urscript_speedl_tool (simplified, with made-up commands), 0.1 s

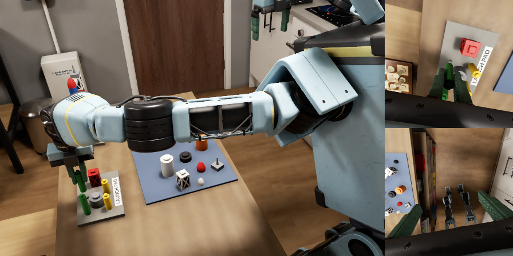R 228 425 1106, 0 100 0, 85 0 52, 110. L -359 673 718, -1 100 -2, 96 1 26, 18. Base. Camera 768, -3 58 81, 100 6 0

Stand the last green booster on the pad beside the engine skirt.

right: speedl(in_tool([0.000, 0.000, 0.000, 0.00, 0.00, 0.00]), a=5)
right: rq_move(0)
left: speedl(in_tool([-0.002, 0.001, 0.008, 0.00, 0.00, 0.00]), a=5)
left: rq_move(255)
set_base([0.000, 0.000, 0.00])
